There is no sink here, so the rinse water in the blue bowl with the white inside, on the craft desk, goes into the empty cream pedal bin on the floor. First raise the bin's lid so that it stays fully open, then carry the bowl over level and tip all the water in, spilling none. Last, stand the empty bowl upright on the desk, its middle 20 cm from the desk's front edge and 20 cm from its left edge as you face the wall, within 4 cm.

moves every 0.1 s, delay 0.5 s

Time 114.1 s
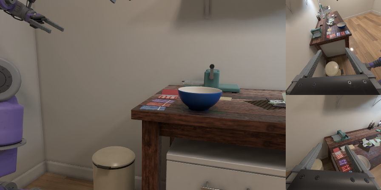C510 R483450481561542567573503432080e366444377 L399474532586545477466517407080e328434445

hold
R500502500 L500502500
R500507500e500507501 L500507500e500507500
R500514501e500514502 L500514500e500515500
R500520500e499520503 L500520500e500520500
R500525500e498521502 L500525500e501521501
R500527501e498522502 L500527501e501521501
R500524501e498522504 L500524501e501521501
R500521500e498522506 L500521500e501521500
R500518500e497522507 L500518500e501521500
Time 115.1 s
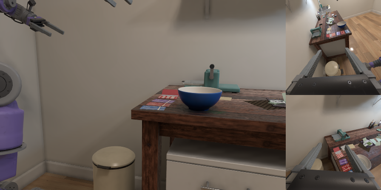C510 R483455481561542567573503432080e366447377 L399479532586545477466517407080e328437445

R500518501e497522508 L500518500e501521500
R500519501e497523509 L500519501e501522500
R500520500e496524510 L500520500e501522501
R500520500e495525510 L500520500e501522500
R500519500e495525511 L500519500e501522500
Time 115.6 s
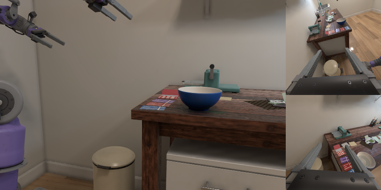C510 R483469481561542567573503432080e364462380 L399493533586545477466517407080e329451445

R500519499e494525512 L500519500e501521500
R500517499e494524512 L500516499e501520499
R500512499e496520512 L500511499e500517498
R500505499e497511507 L500505499
hold
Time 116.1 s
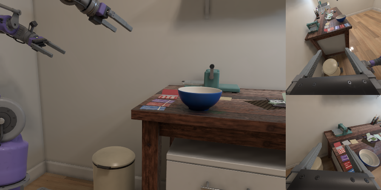C510 R483480481561542567573503432080e362475385 L399504533586545477466517407080e329463445

hold
R500501500
hold
L500501500
L501505500
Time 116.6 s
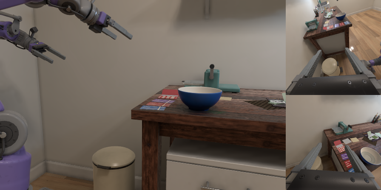C510 R483485481561542567573503432080e360483389 L399509532586545477466517407080e329470445

L504511499500499500500
L508520498499497501500
L511530497499496502500
L514540496499494502500
L515547496498493503500
L516550496498492503500
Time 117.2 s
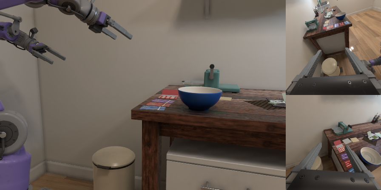C510 R483485481561542567573503432080e360483389 L400511532586545477467517407080e329469445

L517551497498491504495
L516551496498490504500
L516551497498489504482
L515551497498489504500
L515551497498489504484
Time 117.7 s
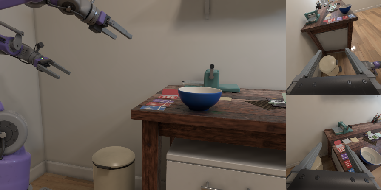C510 R483485481561542567573503432080e360483389 L408533530587547486477513403080e329469444

L515551498498489505500
L514551498498489505487
L514552498498489505500
L514552498497489505487
L513552499497489504500
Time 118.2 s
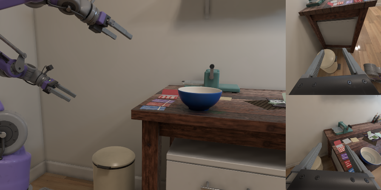C510 R483485481561542567573503432080e360483389 L417561529585553501496507400050e331471450

L513552499498489504487
L513551498498489505500
L513551498497490505496
L512552498497490504500
L512552498498490504500
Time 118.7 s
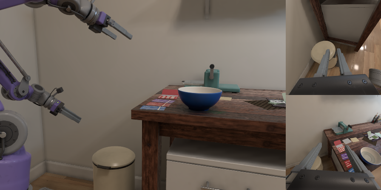C510 R483485481561542567573503432080e360483389 L424587528580559514515503401024e338476461

L513551498498491504500
L513550497498492504500
L512545497498494503500
L510537497499495502500
L507526497499497502500
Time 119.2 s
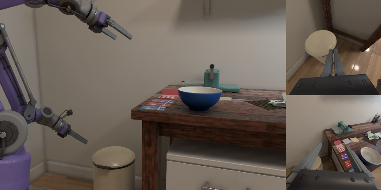C510 R483485481561542567573503432080e360483389 L431616527571565526534501406005e353491478

L504516498499498501500
L502508499
hold
hold
hold
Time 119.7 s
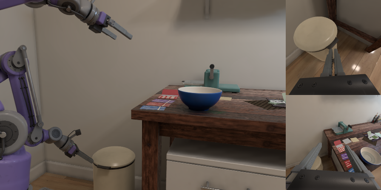C510 R483485481561542567573503432080e360483389 L437640525565569533545500411005e369511486

L501505501
L503512501
L507519503
L512524505
L515525506500500501500
L517523507
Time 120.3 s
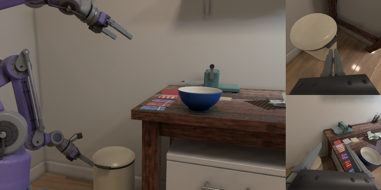C510 R483485481561542567573503432080e360483389 L438643525564569533547500411005e371515487

L517512507
L515499506
L509488503
L504481502
L501477502
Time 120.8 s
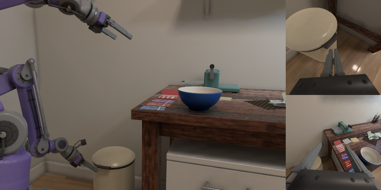C510 R483485481561542567573503432080e360483389 L444654527563570533546500411005e377528489

L501475502
L502468504501499499500
L503459507
L504453512501498498500
L505451516501497497500
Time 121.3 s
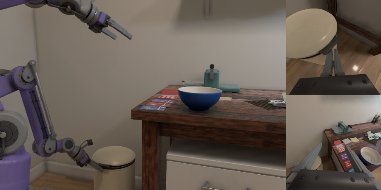C510 R483485481561542567573503432080e360483389 L449650529563570533547500411004e376522487

L507451521502496497500
L508453525503495497500
L510456529503495496500
L511458533503495496500
L512462538503495496500
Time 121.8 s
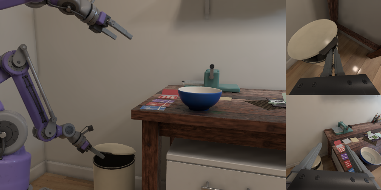C510 R483485481561542567573503432080e360483389 L450630534564568536549500413005e369505481

L514466541503495495500
L515470543503495495500
L515474545503495496500
L515479548503495497500
L516484548503495497500
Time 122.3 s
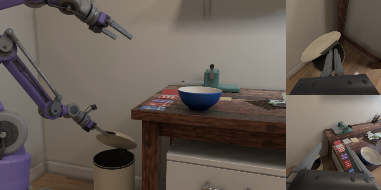C510 R483485481561542567573503432080e360483389 L455605549564563544556501417004e362495477

L515489544502496497500
L513493539502497498500
L510497532
L507499524501499499500
L505500517501499499500
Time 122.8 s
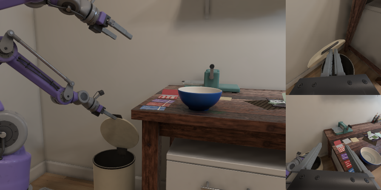C510 R483485481561542567573503432080e360483389 L463591574563557552563500423004e364501481

L504500513
L502500507
hold
L500500500
hold
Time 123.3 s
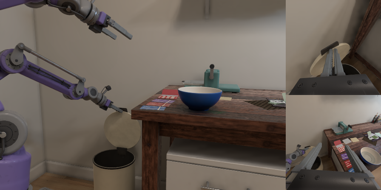C510 R483485481561542567573503432080e360483389 L469588591563554556566500425005e367510487

hold
hold
R504502504 L497498497
R509506509 L492495494500501500500
R516511516 L484491489500502500500
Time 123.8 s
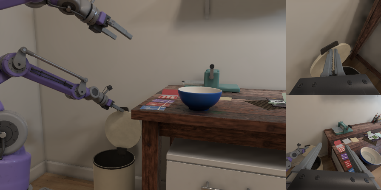C510 R483485481561542567573503432080e360483389 L470588594563554556567500426005e368513488

R524515522 L476489485500503499500
R532518526 L466489481500505499500
R538521528 L459490479500507499510
R542522527498499499500 L455491480500508499500
R544522523496497498487 L454493481500508499530
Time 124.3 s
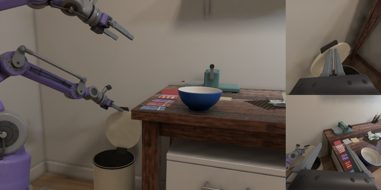C510 R484486483561542567573503432080e362482389 L468587593563554556566500425005e367510487

R547522514492495495500 L454495481501508499500
R547521504488492493479 L453496482501509499531
R544518490486491493500 L452497483500509499500
R538515478486491492470 L452498483500509499525
R528512467486491492500 L452499483500509499500
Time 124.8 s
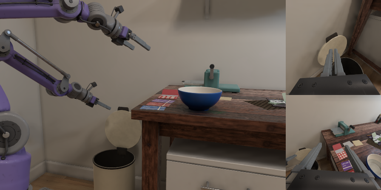C510 R502496497561542568574502433080e379472396 L449582583569552550559500419009e355495481

R520510461485491492471 L451500484500509499512
R514509458485491492500 L451500485500508500500
R509509457485490492491 L453501486500507500500
R504510455485490492500 L458501488500506500500
R501511455486491492500 L465501491500504500500
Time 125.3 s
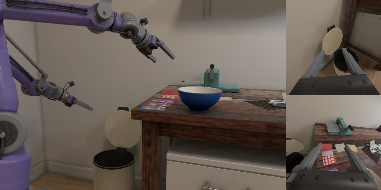C510 R526507496556549567582479446072e396469413 L423579573577550539545500411068e342485476

R498513453486491492500 L476502494500503500500
R496515453486492493500 L486501496
R494515458488493494500 L494500498
R494513466491494496500
R495510476495497498500
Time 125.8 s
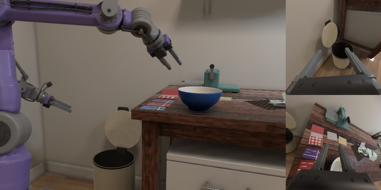C510 R534513471553559562584452473034e398470418 L396579564583549528532500405080e333481473

R497507486497499499500 L500501501
R498503494498499499500
hold
hold
hold
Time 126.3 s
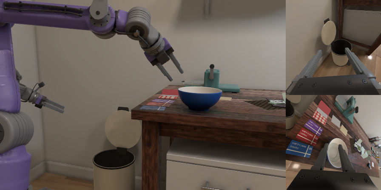C510 R531520450552564557580440495034e395471421 L391579562583548527530500405080e332481472

R502504501
R503509502
R506517504
R509523507
R512527511
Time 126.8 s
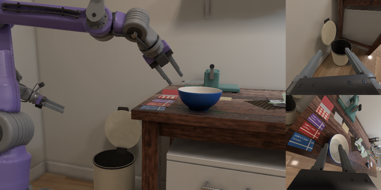C510 R531521446552565555579439498034e395471422 L391580563583549527530500405080e332481473

R513528513500501500500
R514524513
R513519512
R509513509
R505507507
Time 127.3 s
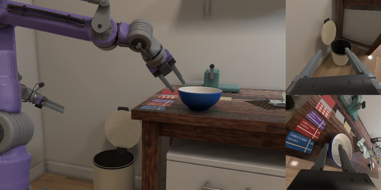C510 R535531450552565556579439498034e400470420 L391580563583549527530500405080e332481473

R503503503
R501501501
hold
hold
R500500500500500501466
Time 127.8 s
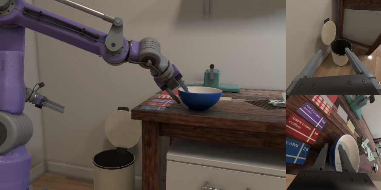C510 R540540455552565555579439497034e408470420 L391580563583549527530500405080e332481473

hold
hold
hold
R500498500500500499500
R500495500
R499490500
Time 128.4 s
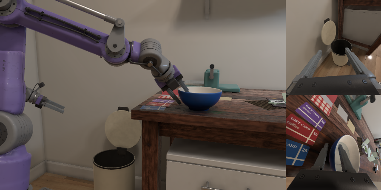C510 R540541456552565555579439497030e409470420 L391580563583549527530500405080e332481473

R499484499
R499480499
R499481500
R500486500500499499500
R500493499
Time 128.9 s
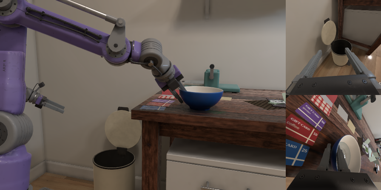C510 R541541456552565555580440497017e409470420 L391580563583549527530500405080e332481473

hold
hold
hold
R499498505
R498497511
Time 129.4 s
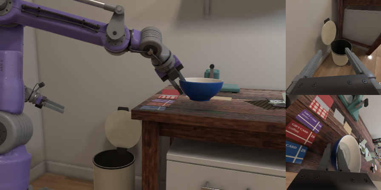C510 R540532456551565556580440498017e407470420 L391580563583549527530500405080e332481473

R495496519499499498500
R493494528500498498500
R490492538500498499500
R487490544500497499500
R484488548500496499500
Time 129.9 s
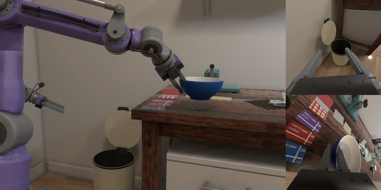C510 R540532457551565556580440497017e407470420 L391580563583549527530500405080e332481473

R481487549500496499500
R478487549500496499500
R476488548500496498500
R474490547501496498500
R472492546501495499500
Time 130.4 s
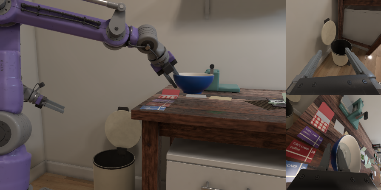C510 R535529476549565557580439501017e404469418 L391580563583549527530500405080e332481473

R470494545500495499500
R468498544500495499500
R466504542500495499500
R464509539500495499500
R463515536500495499500
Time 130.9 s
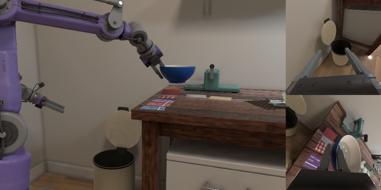C510 R522523503545565561579439507017e404469414 L391580563583549527530500405080e332481473

R463520534500495499500
R464525531500494500500
R466529528500494500500
R467534524500495499500
R468537522500495499500
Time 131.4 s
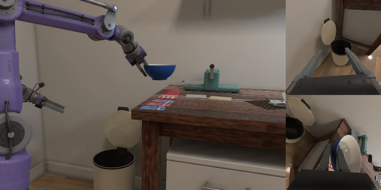C510 R505525524540565564578439513017e406468413 L391580563583549527530500405080e332481473

R469538519500495499500
R471540517500495499500
R472542516500494499500
R474544515500494499500
R475545513500495499500
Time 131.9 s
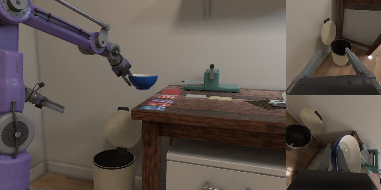C510 R486540540534565568576439521017e410469415 L391580563583549527530500405080e332481473

R475545511499496499500
R476545511499496499500
R478546510500495499500
R479547509500495499500
R479548509499496499500
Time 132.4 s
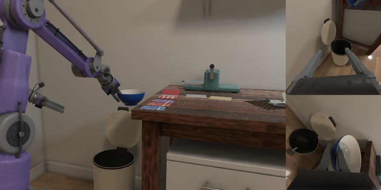C510 R470563550527565571574438528017e416471425 L391580563583549527530500405080e332481473

R480548509499496499500
R481548508500496499500
R482548507500496499500
R482548507500496499500
R482548507500496499500
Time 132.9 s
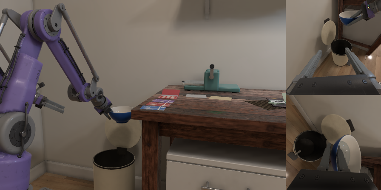C510 R456592557520565573571438535017e422482447 L391580563583549527530500405080e332481473

R484546506500497499500
R487538504499498499500
R490529503499498499500
R493520502
R496512501
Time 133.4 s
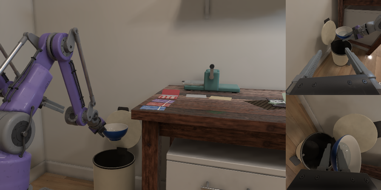C510 R447617561515565575568438540017e425497463 L391580563583549527530500405080e332481473

R498505501
hold
R500499500501500499500
hold
R500497499
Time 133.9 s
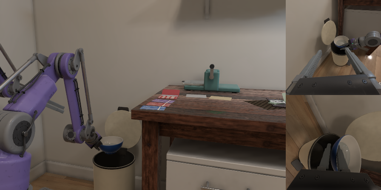C510 R440637564512566575566439543017e425514475 L391580563583549527530500405080e332481473

R496493500502500502500
R492489501503500505500
R489485503504500509500
R488483504505501512500
R489483505506501515500
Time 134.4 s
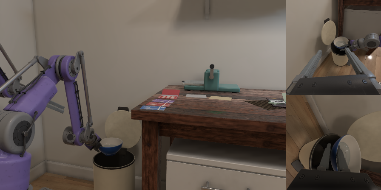C510 R439638564512565575566438543017e425514475 L391580563583549527530500405080e332481473

R490483505507501516500
R492484504507502516500
R494485503507502516500
R496487502507501516500
R498488501506501515500
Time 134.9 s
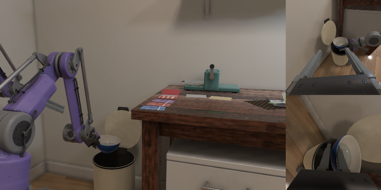C510 R435633565504563578575447539017e425511473 L391580563583549527530500405080e332481473

R501489501506502514500
R502490501506501513500
R504491500506501512500
R505491499506501513500
R506491498506501513500
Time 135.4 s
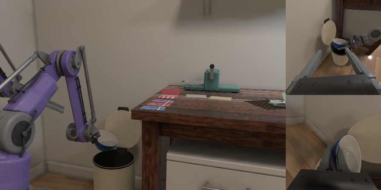C510 R430625567487551585590470532017e428510472 L391580563583549527530500405080e332481473

R507492498506501513500
R509492497506502512500
R510492497506502512500
R510491497506501513500
R511492496506501513500
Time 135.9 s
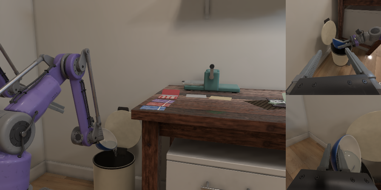C510 R432620568476537590596492528017e432513472 L391580563583549527530500405080e332481473

R512492495506501513500
R513491495506501513500
R512490495507501514500
R512490495507501515500
R513490495508501515500
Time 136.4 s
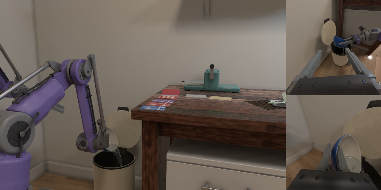C510 R437615566471521594596514526017e438519473 L391580563583549527530500405080e332481473

R513490495508502516500
R514492495508502516500
R513494494508501515500
R510496495506501511500
R506497497504501507500
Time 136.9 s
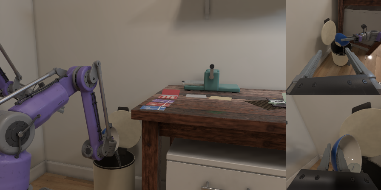C510 R443611564470502595589536527017e443525474 L391580563583549527530500405080e332481473

R503498499
R501499500501500501500
hold
hold
hold
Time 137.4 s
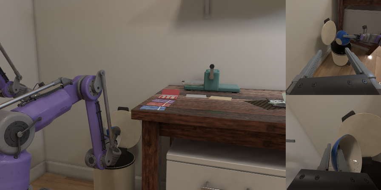C510 R450607561475482595577555531017e447534475 L391580563583549527530500405080e332481473

hold
hold
hold
hold
hold
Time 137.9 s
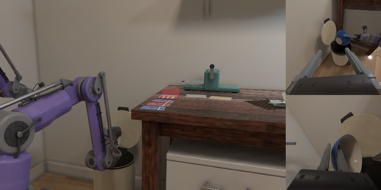C510 R451607561476480595576557532017e447535475 L391580563583549527530500405080e332481473

hold
hold
hold
hold
hold
